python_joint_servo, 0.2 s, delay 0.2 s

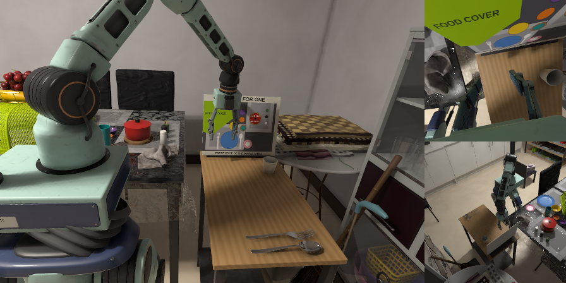R joints 39 40 -15 94 20 46 -69, 398 -402 880, 9 2 -100, 8 -100 -1, 77. Torso joints 339. Base. Camera -494 -247 1248, 91 -12 -41, -10 -99 6
arm.servo_j([0.683, 0.697, -0.266, 1.641, 0.357, 0.810, -1.211])
arm.gripper.move(0.077)
torso.move(0.339)
base.move(0.000, 0.000, 0.000)

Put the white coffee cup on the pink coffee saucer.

arm.servo_j([0.826, 0.896, -0.279, 1.307, 0.318, 0.967, -1.270])
